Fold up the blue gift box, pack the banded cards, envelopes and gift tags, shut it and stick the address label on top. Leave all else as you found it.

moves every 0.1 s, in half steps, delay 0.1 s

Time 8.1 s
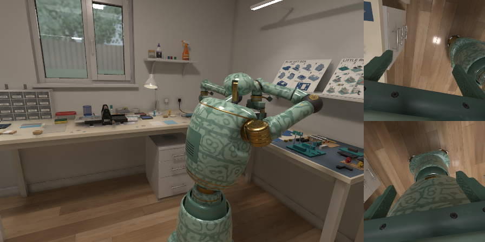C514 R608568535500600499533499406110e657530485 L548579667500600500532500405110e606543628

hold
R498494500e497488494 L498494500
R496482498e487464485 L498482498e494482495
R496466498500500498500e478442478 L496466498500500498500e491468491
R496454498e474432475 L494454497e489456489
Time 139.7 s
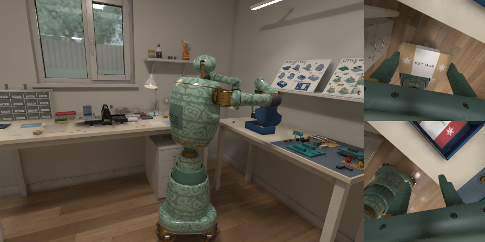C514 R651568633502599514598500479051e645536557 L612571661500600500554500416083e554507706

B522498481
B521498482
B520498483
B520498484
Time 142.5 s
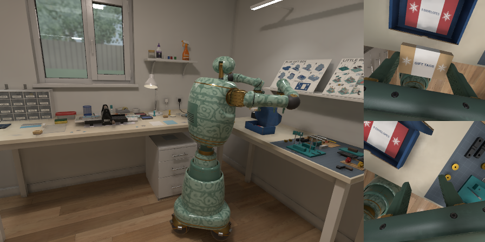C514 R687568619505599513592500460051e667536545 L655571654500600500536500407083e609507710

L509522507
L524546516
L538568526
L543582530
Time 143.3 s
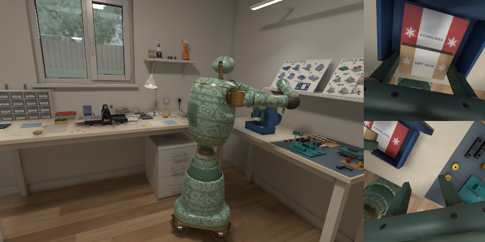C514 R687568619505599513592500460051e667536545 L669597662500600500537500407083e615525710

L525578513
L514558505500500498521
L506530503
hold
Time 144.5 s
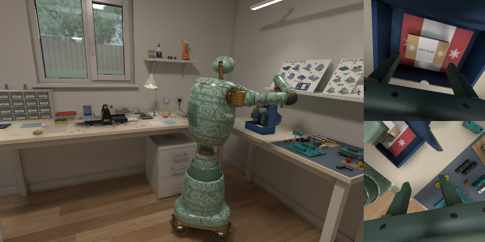C514 R687559628513599509599488492051e668531554 L670599665503600501537500407085e615530710

R501458574492454483500e496488584 L468478563511500475500
R503466591493462487500 L469492569511500471483
R506478603495470491500 L471510566511500473500
R506490603497478494500 L474526558511500475500
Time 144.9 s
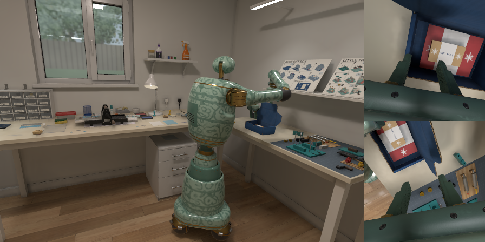C514 R688551645520598508594478525051e667528572 L664595678523597508537499407047e605524724

R505520589496484496500 L482548536508500485500
R503548569498488496500 L490564515503500494500
R504560537 L498558504
R503554510502500498460e499546506 L500542500500500500461
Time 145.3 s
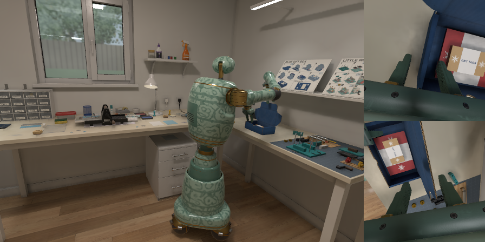C514 R689557662522597508590477536051e661530592 L661606685532594512537500407047e598530731

R500532500502500498460e502530498 L498522498
R498512500502500500460e500514498
R498500500500500500479
hold
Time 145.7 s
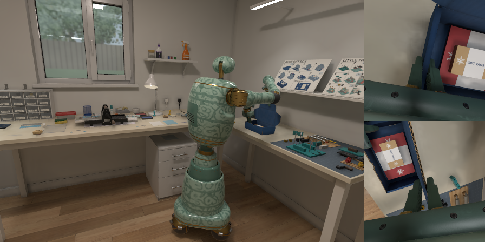C514 R689563663522597509590476536002e661536592 L661611685532594512537500407009e599534730

R500498498
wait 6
R500498498
hold
hold
R500500498506500480504
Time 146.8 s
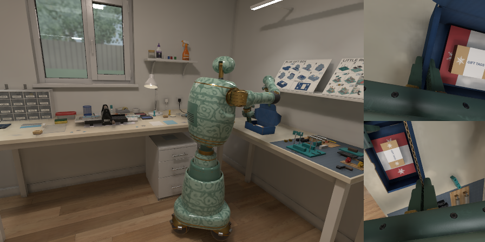C514 R689563663521597509590477536002e660536592 L661611685532594512537500407009e599534730

R500502498514500463500
R500504498516500457500 L498498498
R504504500516500457500
R510508503516502455500
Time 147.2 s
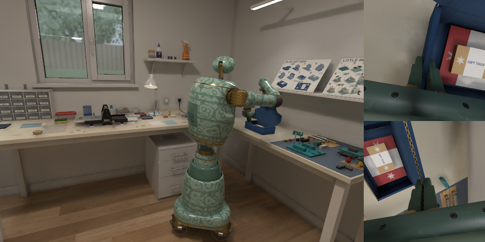C514 R689563662543588518582453533002e663542587 L661611685531594512537500407010e599534730

R518512506516502455500
R529518509514502457500
R541526514514502459500
R551536517512500461500
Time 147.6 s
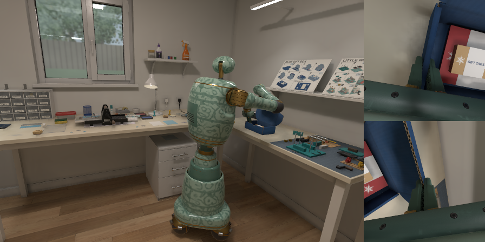C514 R694566664568568528563427525002e663551581 L661611685531594512537500407010e599534730

R555548517509500467500
R557560518507502475500
R555570517506502482500
R547578517503500488500
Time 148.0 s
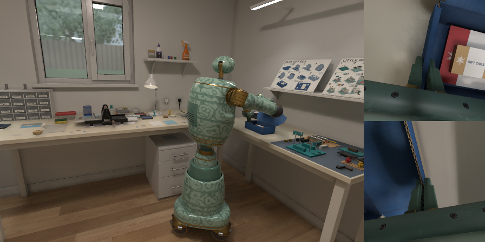C514 R705575669582546533543411517002e662557579 L661610685531594512537500407010e599534730

R537582512501500494500
R527588509500500496500
R518584506
R508556503498498500500
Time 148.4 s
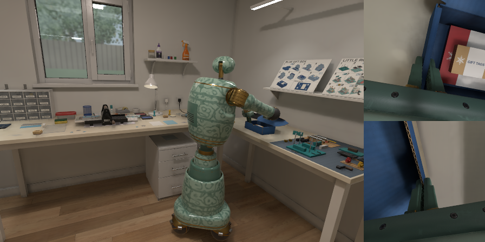C514 R714592672585540533537408514002e659563581 L661611685532594512536500407010e599534730

R498518500
R488472497
R479438492e516478483
R467424489e516476481
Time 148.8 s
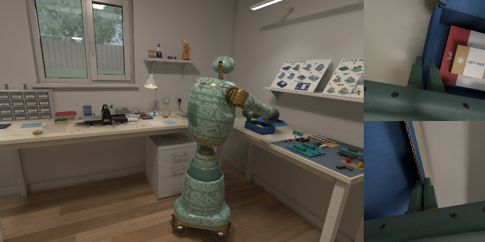C514 R713592672585540533537408514002e658565582 L661611685532594512536500407009e599534730

R459428486500498500500e512482481
R451434483e508490483
R446440481500500498500e506498484
R436452476502500496500e501508486
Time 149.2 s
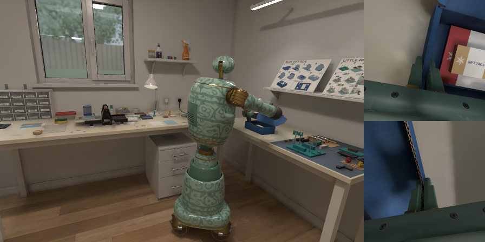C514 R704576668585539534537408514002e661561578 L661611685532594512537500407009e599534730

R430462473503500494500
R425474470501500494500
R423482470501500494500
R421494470503500494500
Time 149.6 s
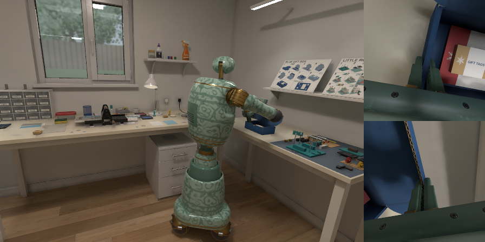C514 R689569662587534534532406513002e660565575 L661611685531594512537500407010e599534730

R424500472503500494500e478542500
R451500483
R480498494
hold
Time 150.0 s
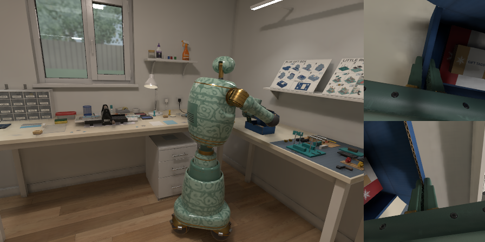C514 R677569657588531535529405511002e656574575 L661610685532594512537500407010e599534730

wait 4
R496500502
hold
hold
hold
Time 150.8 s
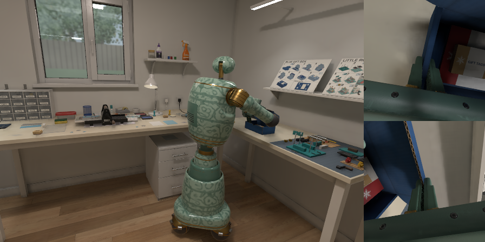C514 R677569658589531535529405511002e656574575 L661611685532594512537500407009e599534730

R498500500500498500540 L498498500502500500536
R498500500500498500540
R498500500500500500522
hold
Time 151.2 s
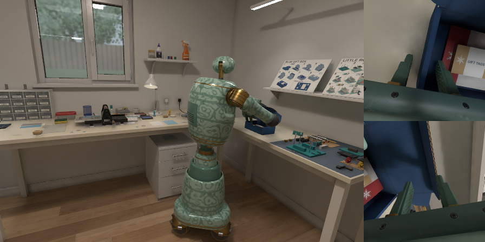C514 R677569658588531535529405512042e656574575 L661610685532594513537500407045e599534730

R506500484 L498484498
R514500459 L494458497
R525500432 L490430501500508498504
R533502411500500502500e518482399 L485412513500520496500
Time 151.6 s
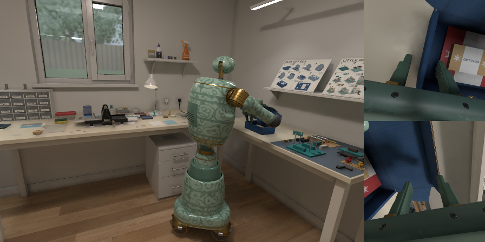C514 R678569654588531535529405512045e657574571 L660607685532594513537500407045e599531731

R537502405501498514508e517470387 L485414529498536496509
R535498413503496534500e512462395 L488430541498550496500
R529494429503494551511e509456410 L491444549501558494507
R520492444502494559500e505450428 L491450551501560492500
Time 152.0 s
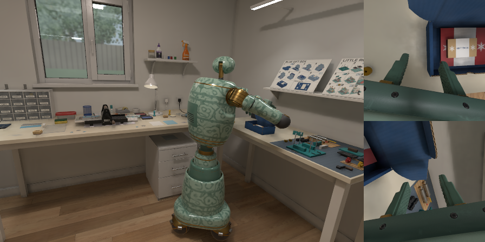C514 R686569633581545538544411511061e660568549 L657588691538593502507499400063e586525739

R516492455502492560509 L493452548501560492509
R516494463502492560500 L500456542501560492500
R518500478504492561510 L515462532501560494510
R522504498504492561500 L532468519501560494500
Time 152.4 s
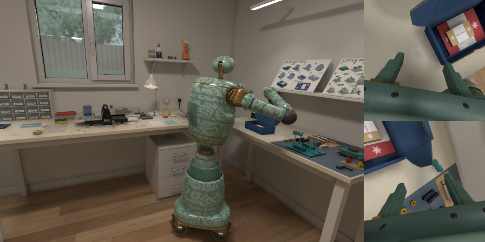C514 R690568624552574543577438514080e661558536 L657578701540590485464500407082e572527745

R524508516504492561512 L543474508501560492510
R527512531504492561500 L548478503501560492500
R526528543503494555508 L551496493501556492508
R521550552502494544500 L554522481501550492500
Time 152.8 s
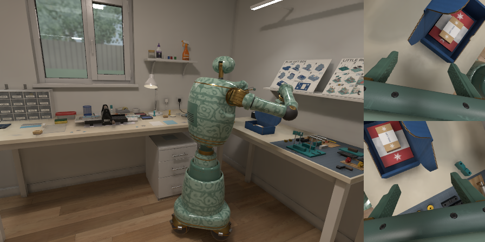C514 R696570629512587547596477518100e664553541 L666573703534589468427503431100e577529744

R511562551501496530500 L547542476501534494500
R502558538501498514500 L530548477500516498500
R496540522500500502460 L514536481500504498460
R495518508500500498460 L503516490500500498460
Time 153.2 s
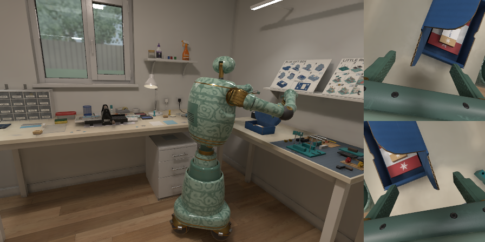C514 R698581639494588548598496521097e665556554 L675582698528588461415504448100e588535738

R498506502500502498460 L498504498502498498460
R500500500500502500460 L498500500500498500460
R498500500500500500460 L500498500500500500460
R498498500500500500480 L500498500500500500471
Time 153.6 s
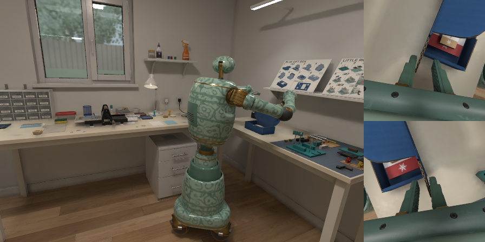C514 R698583639495588548598495520006e665557554 L675583698529588461415505448018e589536738

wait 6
R500498498
hold
hold
R494498499502522498505 L492500495498478500505e485488511
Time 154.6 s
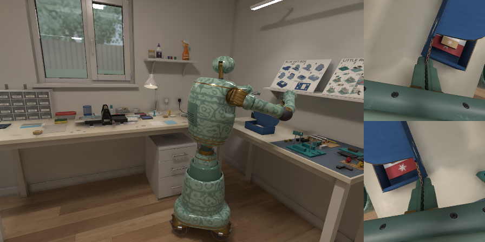C514 R698583639494588548598495520002e665557554 L675583698529588462415505448002e589536738

R488498499502544498500 L489500491498456500500
R482498500504554498500e493514473 L485498488498446500500
R482498502504554500500 L487500487498446500500
R483500504502554500500 L489500485496446500500
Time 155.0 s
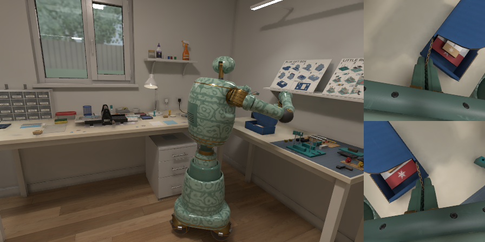C514 R696583639510587549599495489002e664559550 L673583696541587471435505424003e584533741

R483500506502554500500 L491500485496446500500
R483500506504554498500 L494500483498448500500
R483498506504552498500 L494500481498448500500
R485498509504552496500 L492502481496448498500
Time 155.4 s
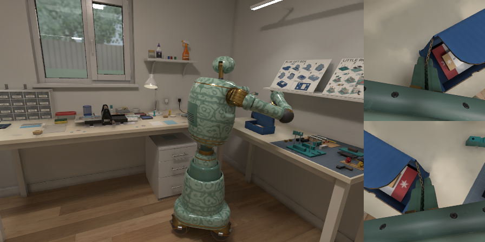C514 R692583640528586543587496450002e663559548 L672583693551585488470504405003e583529741

R485500511507552495500 L494502481496448496500
R483500512507552495500 L494502481497448494500
R483500512509550493500 L494504479499450492500
R481504510511546487500 L492508479499454488500
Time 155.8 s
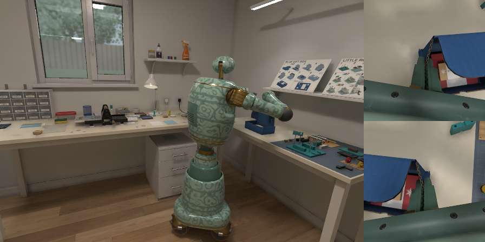C514 R689583642545583532561497421002e664558553 L670583690556582508510502401003e588526738

R479508508514540481500 L488510481502458480500
R474514503519530472500 L482518482507468471500
R470520499520520460500 L477524484512480459500
R470524495521510452500 L476528484515492453500e524548484
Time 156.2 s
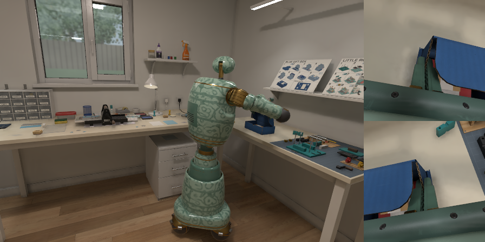C514 R685586642566571526536501407002e664561559 L667586686566570527538500407003e596526732

R473528493519502450500 L475532486519498452500e517578488
R475532491519498448500 L477534488521502452500e503614490
R475530493517498451522 L479534488521502454500e489626491
R482518498511498469500 L485522492513502471500e487584493
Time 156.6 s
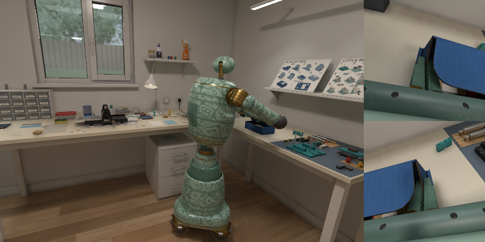C514 R680593640587539532533503406007e659572556 L662593684585538535539497408003e599543730

R492506499503498486500
hold
R496500498
R479496492
